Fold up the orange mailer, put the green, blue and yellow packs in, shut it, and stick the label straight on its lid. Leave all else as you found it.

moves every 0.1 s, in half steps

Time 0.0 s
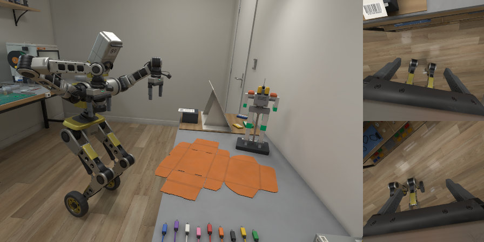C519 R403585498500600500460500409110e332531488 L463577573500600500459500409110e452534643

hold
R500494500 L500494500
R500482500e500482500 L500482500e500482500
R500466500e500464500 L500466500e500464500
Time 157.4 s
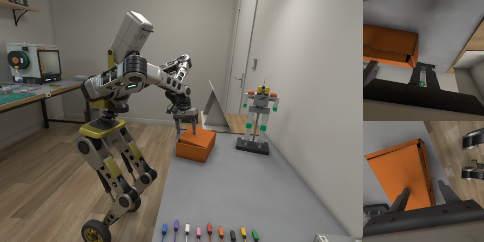C519 R513604495514599496407514533074e459522449 L525601531565571472541497591014e506522604

R494524501502500510503
R497518500502500507500
R500508500
R501478498
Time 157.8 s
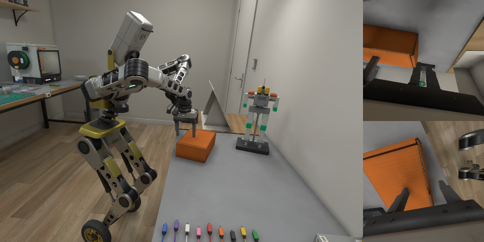C519 R512607495509600497406510533077e460525449 L525601531565571472541497591014e506522604

R501450498
R500458500
hold
hold
hold
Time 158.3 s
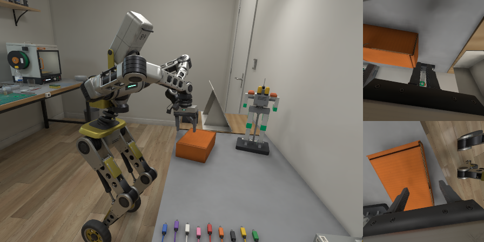C519 R512600495510599497406510533077e458522449 L525601531565571472541497591014e506522604

R496476492e488482498 L500484500e498502512
R488454483 L500466500e495502525
R459458477 L499460502e491494524
R432478472 L500464500
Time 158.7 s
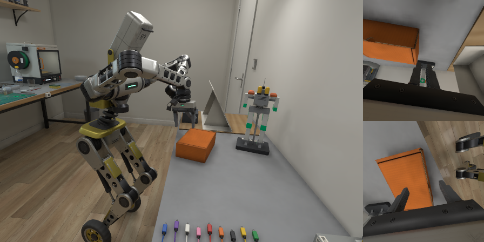C519 R508593492510599497406510533077e453517446 L525595532565571472541498591014e505522608

R428492474 L500478500
R440502482 L500492500
R465504492
R490502497
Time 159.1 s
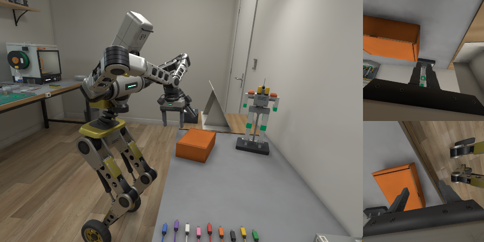C519 R496592488510599497406511533077e444515439 L525592531565571472541497591014e504520609

hold
hold
hold
B500500507
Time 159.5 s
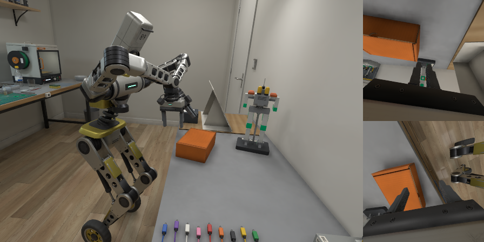C519 R496592488510599497406510533077e445515439 L525592531565571472541497591014e504520609

B500500519
B500500532
R500500503 L500500503 B500500543
B500500554
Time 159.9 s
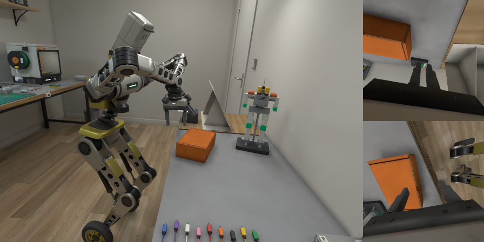C519 R500592496510599498404510525077e454515442 L526592542567571478533497594014e498520618

B500500562
B500500568
L502500501 B500500572
B500500574
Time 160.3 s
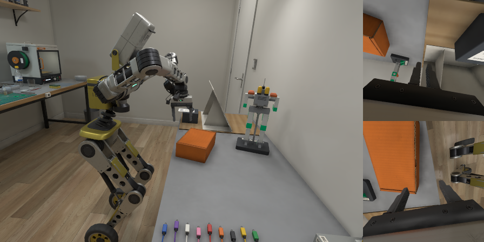C519 R508592516510599500401510505077e473515454 L523592566570571492513498599014e480520634

B500500574
B500500570
B500500564
R500500500 L498500499 B500500556
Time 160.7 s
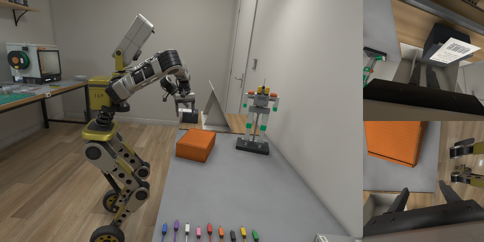C519 R511592538510599502402510483077e491515470 L516592590570571508492498600014e459520648

B500500546
B500500535
L501500498 B500500522
R501500498 B500500510
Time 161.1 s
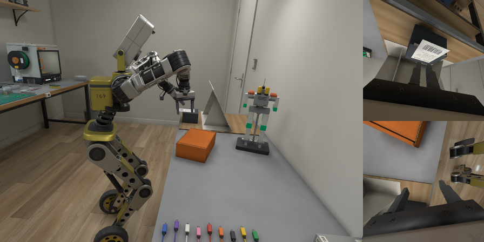C519 R511592549510599503404510472077e499515480 L510592602569571516480498598014e447520653

R500500497 L503500497
hold
L500500500
hold
hold
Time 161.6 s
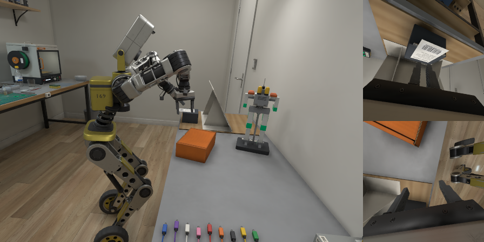C519 R511592549510599503405510472077e499515480 L510592602569571516480497598014e447520652

hold
L521488509504520501500
L542476519510540503504
L552468528516554503500
